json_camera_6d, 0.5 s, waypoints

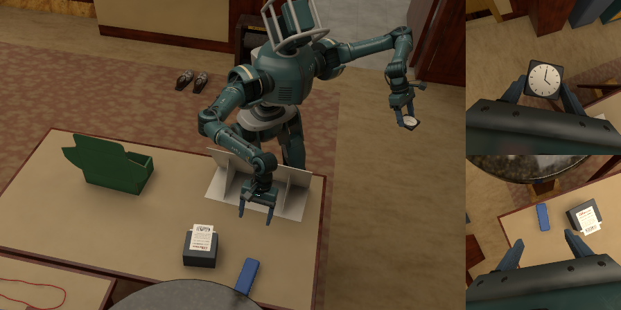R 72 204 1424, -12 85 51, -95 -25 20, 82. L 688 -142 1730, 33 87 37, -71 49 -50, 67. Base. Camera 1470, 2 -70 -72
{"right": {"position": [0.072, 0.204, 1.424], "rotation": [-0.300, 0.460, -0.836, -0.946, -0.255, 0.200], "gripper": 0.082}, "left": {"position": [0.688, -0.142, 1.730], "rotation": [0.617, 0.099, -0.781, -0.713, 0.491, -0.501], "gripper": 0.067}, "base": [0.000, 0.000, 0.000]}

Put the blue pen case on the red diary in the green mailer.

{"right": {"position": [0.070, 0.340, 1.555], "rotation": [-0.318, 0.451, -0.834, -0.940, -0.263, 0.216], "gripper": 0.082}, "left": {"position": [0.689, -0.142, 1.730], "rotation": [0.617, 0.099, -0.781, -0.713, 0.491, -0.501], "gripper": 0.061}, "base": [0.000, 0.000, 0.000]}
